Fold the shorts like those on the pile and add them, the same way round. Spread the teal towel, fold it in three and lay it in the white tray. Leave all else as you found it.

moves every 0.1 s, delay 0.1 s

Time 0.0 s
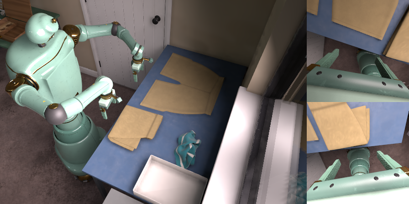C551 R435779458500600500468500405110e393710400 L472795548500600500469500405110e431742607

hold
R500500498 L499499499
R501500495500501500496 L498499496500501500496
R502501490499503499500 L497499492500503500500
R503502485498505498495 L497498487500505500493
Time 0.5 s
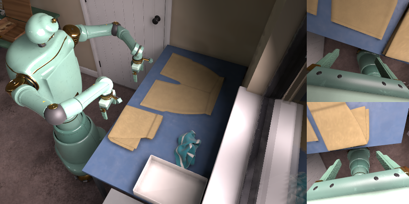C551 R435779457500600500467500405106e393710400 L472795547500600500468500405106e431742607

R505502478498507498500 L495498482500507500500
R507502472498509498495 L494498477500509500495
R508503467497510497500 L493497473500510500500
R509504464496510496495 L492496471500511500494
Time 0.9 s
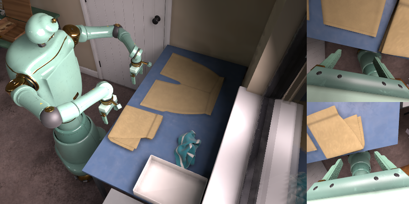C551 R438780446503600497457498410096e390710396 L470794538500600500457500410096e434743602

R510504464496510496500 L492496471500511500500
R509504464496511497494 L492497470500511500495
R509503463496511497500 L492497470500511500500
R509503463497511497495 L492497470500511500494
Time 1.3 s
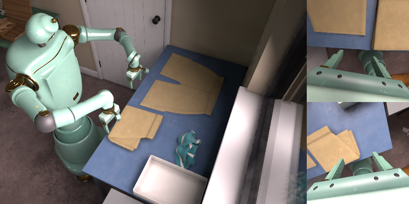C551 R442782430507599490443496418085e385710391 L467793525500600500442500418085e439744593

R509503463497511496500 L491497471499511500500
R509504464496511496495 L492497471499511500495
R509504464496511497500 L492496470500511500500
R509504464496511497494 L492497470500511500495e504505473
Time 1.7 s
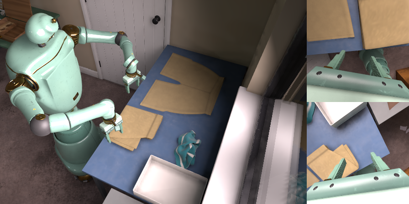C551 R447784414510598484430496429075e381711388 L464792512500600500430500429074e442744582

R509503464496511496500 L492497471500511500500
R508503464496511496495 L492497471500511500494
R508503463496511497500 L492496470499511499500
R509503463496510497495 L492497471499511499495
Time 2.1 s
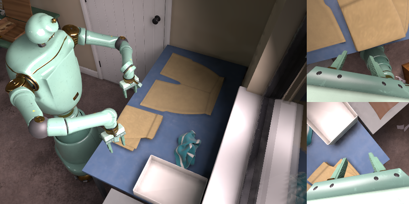C551 R451785398511597477418496442064e379713386 L461791499500600500419500442063e444745570

R509503464496510496500 L492497471500511500500
R509503464497511496495 L492497471500511500495
R508503465497511497500 L492496471500511500500
R508503467496510497497 L492497473500510500500
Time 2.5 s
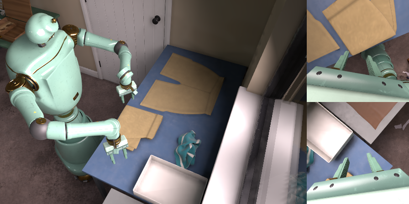C551 R455787382512595471410498456054e380716386 L458790486500600500410500456053e445745558

R507503472497508497500 L494497477499508499500e496502477
R506501478497507497500 L495497481499507499497e495504482
R504500484498505498500 L496498487499505500500
R502500490499503499500 L497499492500503500500
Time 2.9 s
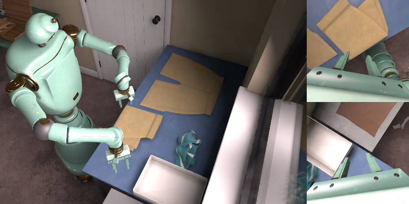C551 R458788370511593465405499468051e382718387 L455789476500600500405500468050e443745547

R501500495499502499500 L498500496
hold
hold
hold
L500499500
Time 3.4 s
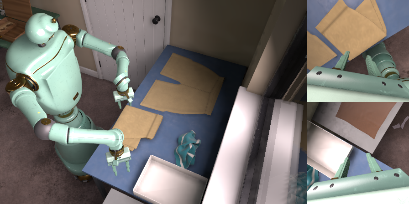C551 R459789368511593464405500470051e383719388 L455789475500600500405500469050e443745545

hold
R499499500
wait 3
R500502500e500503499 L499503500e503497502
R500510500e501509498 L499510500e508494504
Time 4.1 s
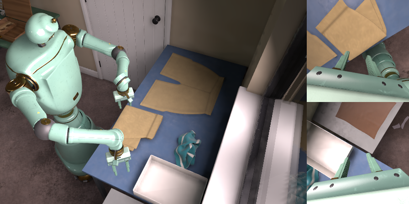C551 R459789368511593464405500470051e382719388 L455789475500600500405500469050e443745545

R500519500e502516497 L501518501e511498504
R500525500500500501500e502520496 L501525501500500501500e511504503
R500527500e502522495 L500527500e510507502
R499525501e501522494 L500525500e509508502
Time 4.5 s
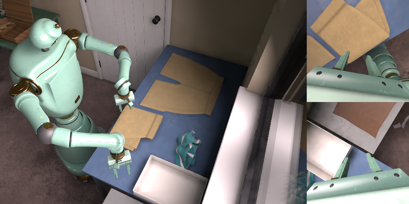C551 R459798368510593464405499470051e383725386 L455798475499600500405500469050e446745546

R499521501e500519494 L500521501e509508501
R499514500e499515493 L499514501e509505501
R499505500500500499500 Le507498501
L499500501500500499500
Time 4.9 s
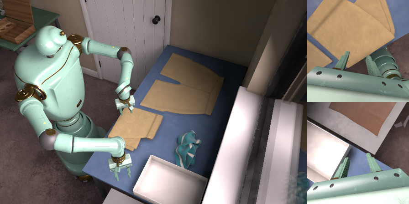C551 R459806368511593464405500470051e384734384 L455806475499600500405500469050e450748546

hold
hold
hold
hold
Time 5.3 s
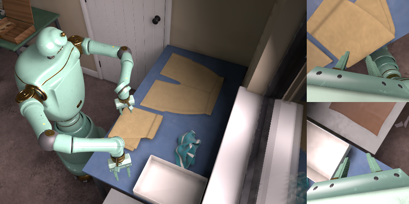C551 R458806368512593464405500470051e383734383 L455806475500600500405500469050e451747547

B501500501
B502501503
B504503505
B507504507
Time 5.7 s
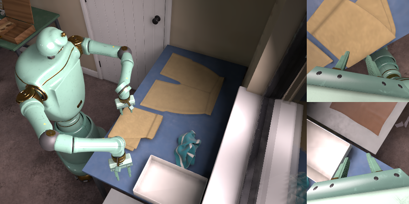C551 R460806369512593464405500469051e384734383 L456806476500600500405500469050e452747547

B509505509
B510507511
B511508513
B513508516
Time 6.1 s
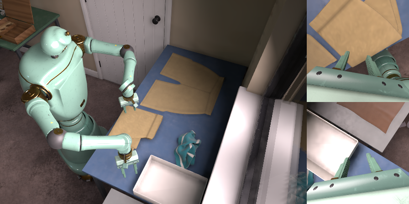C551 R469806374513593465406500467051e391734385 L461806480500600500406500466050e455747551

B515509518
B517511519
B518512520
B519512522
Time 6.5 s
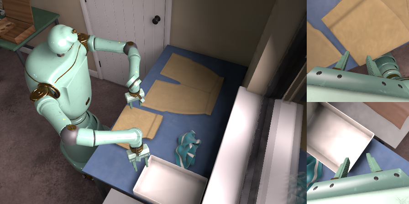C551 R484806383515593466408500461051e405734390 L471806489500600500408500461050e460747559

B520513523
B521514524
B522514525
R500499501 B523514526
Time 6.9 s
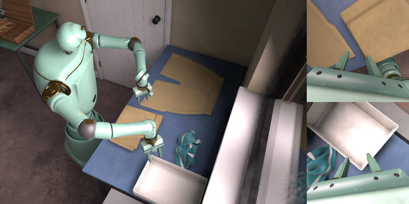C551 R502806397517593467411500455051e423734398 L482806502500600500411500454050e466747570

B523515527
B523515526
B523515526
B523515527
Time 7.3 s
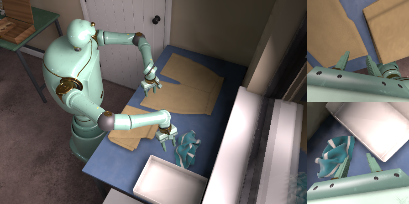C551 R522806414520593468415500448051e443734409 L493806516500600500415500447050e472747583

B523515527
B523515526
B522514525
B521514524
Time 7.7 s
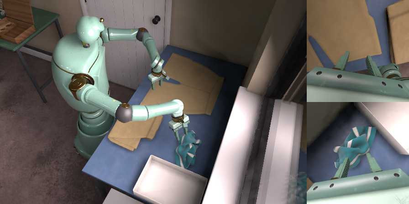C551 R541806432522593470419500441051e462734421 L504806532500600500419500441050e477747597

B521513523
B520513523
B518512521
B517511519
